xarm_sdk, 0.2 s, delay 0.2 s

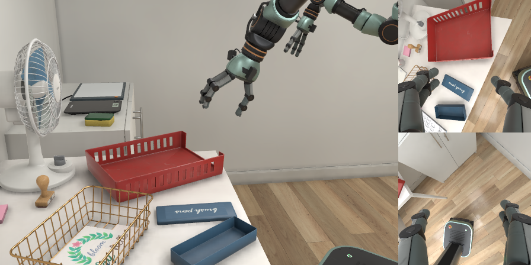R 533 -246 294, 32 25 -91, 15 -97 -21, 126, tips 0 -75 146, 12 74 147, -12 74 147. L 387 492 239, 42 18 -89, -39 -85 -35, 97, tips 0 59 146, 12 -56 147, -12 -56 147. Camera -154 1322 515, 56 -76 -33, -80 -60 1
right.set_servo_cartesian([533.0, -245.6, 293.9, -167.0, -20.5, 4.0])
right.set_gripper_position(850)
right.move_thumb(0.0, -74.9, 145.6)
right.move_index(11.5, 73.6, 146.7)
right.move_middle(-11.5, 73.6, 146.7)
left.set_servo_cartesian([387.0, 492.4, 239.2, -158.4, -16.5, -31.4])
left.set_gripper_position(654)
left.move_thumb(0.0, 58.6, 146.2)
left.move_index(11.5, -55.6, 146.9)
left.move_middle(-11.5, -55.6, 146.9)

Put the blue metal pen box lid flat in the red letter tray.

right.set_servo_cartesian([533.0, -245.5, 293.9, -167.0, -20.5, 4.0])
left.set_servo_cartesian([390.5, 548.8, 206.6, -141.3, -17.2, -62.4])
left.set_gripper_position(582)
left.move_thumb(0.0, 55.0, 145.9)
left.move_index(11.5, -54.5, 146.9)
left.move_middle(-11.5, -54.5, 146.9)
